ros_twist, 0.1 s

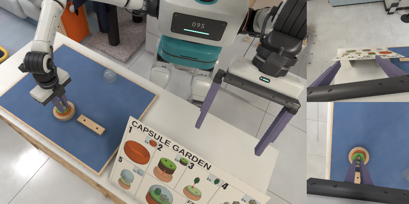R 512 -445 65, 1 0 -100, -94 33 -1, 14. L 636 97 388, 48 -12 -87, -24 -97 0, 128. Base. Camera 864 -54 843, -51 -6 -86, -21 98 6

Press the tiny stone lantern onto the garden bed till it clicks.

right_twist: {linear: {x: 0.000, y: 0.000, z: 0.000}, angular: {x: 0.00, y: 0.00, z: 0.00}}
right_gripper: {position: 0.000}
left_twist: {linear: {x: 0.000, y: 0.000, z: 0.000}, angular: {x: 0.00, y: 0.00, z: 0.00}}
left_gripper: {position: 0.128}
cmd_vel: {linear: {x: 0.000, y: 0.000}, angular: {z: 0.00}}
